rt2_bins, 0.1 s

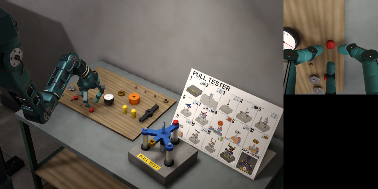R 494 53 73, 0 0 -100, -82 57 0, 35, tips 0 -26 152, 22 13 152, -22 13 153. Base. Camera -565 -1063 1271, 63 49 -61, 61 -79 -1

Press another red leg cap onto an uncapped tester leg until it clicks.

0 128 128 128 127 128 128 196 128 128 128 128 128 128 128 128 128 128 128 128
